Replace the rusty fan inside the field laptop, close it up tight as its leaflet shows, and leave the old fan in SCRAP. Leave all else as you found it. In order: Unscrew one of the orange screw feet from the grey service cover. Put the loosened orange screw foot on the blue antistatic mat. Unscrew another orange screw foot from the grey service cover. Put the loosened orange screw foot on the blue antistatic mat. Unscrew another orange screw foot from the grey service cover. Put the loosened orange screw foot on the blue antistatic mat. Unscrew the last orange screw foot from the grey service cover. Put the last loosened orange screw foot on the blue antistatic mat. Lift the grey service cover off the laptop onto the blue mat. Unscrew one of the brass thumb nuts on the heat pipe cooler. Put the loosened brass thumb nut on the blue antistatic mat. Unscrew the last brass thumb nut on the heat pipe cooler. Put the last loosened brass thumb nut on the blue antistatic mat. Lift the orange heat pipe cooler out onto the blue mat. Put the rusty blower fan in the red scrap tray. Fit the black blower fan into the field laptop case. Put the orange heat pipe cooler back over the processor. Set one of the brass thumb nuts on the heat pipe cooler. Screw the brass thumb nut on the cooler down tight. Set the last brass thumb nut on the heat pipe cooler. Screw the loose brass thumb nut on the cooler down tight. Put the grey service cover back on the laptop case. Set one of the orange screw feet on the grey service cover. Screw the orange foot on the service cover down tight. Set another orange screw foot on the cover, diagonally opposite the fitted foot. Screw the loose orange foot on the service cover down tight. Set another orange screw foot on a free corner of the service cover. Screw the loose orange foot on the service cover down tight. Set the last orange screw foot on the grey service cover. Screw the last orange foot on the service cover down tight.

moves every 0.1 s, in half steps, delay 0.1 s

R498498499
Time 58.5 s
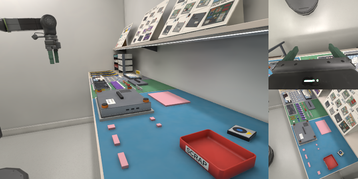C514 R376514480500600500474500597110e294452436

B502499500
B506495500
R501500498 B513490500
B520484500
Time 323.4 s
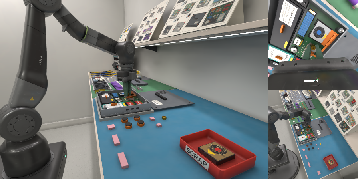C514 R489556438500600500575500567017e420454394

R499498497500622500500
R498498499500622500500
R498498499500622500500
R500498500500614500500
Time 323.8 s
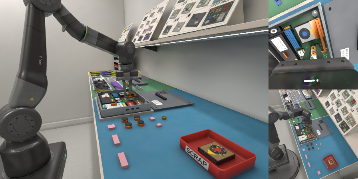C514 R489556438500600500599500483017e420454394

R500498500500572500500
hold
R501498498500504500500
hold
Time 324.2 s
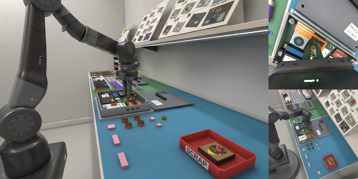C514 R489556438499600500583501444017e420454394

R501498498500500500510
R501498498501494498506
R501498498501480498500
R498498499500440500500
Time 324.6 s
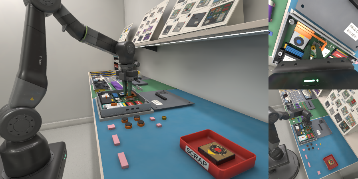C514 R489556438500600500584500446027e420454394

R498498499500400500500
R500498500500382500500
R500498500500380500500
R500500500500378500500
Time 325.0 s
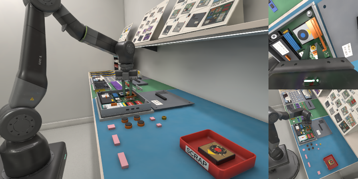C514 R489556438500600500599500514023e420454394

R499500497500378500500
R499498497500378500500
R498498499500378500500
R500498500500378500500
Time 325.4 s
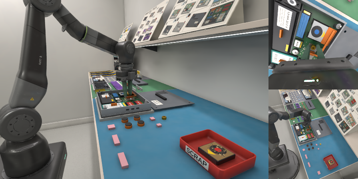C514 R489556438500600500551500586023e420454394

R500500500500378500500
R499498497500378500500
R499498497500378500500
R498498499500378500500
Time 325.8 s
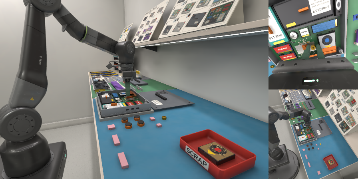C514 R489556438500600500465500594023e420454394

R500500500500378500500
R498500499500378500500
R499500497500378500500
R499498497500378500500
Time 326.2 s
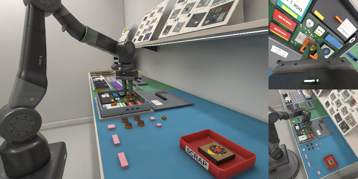C514 R489556438500600500405500531023e420454394

R500498500500378500500
R500498500500378500500
R498500499500378500500
R499500497500378500500
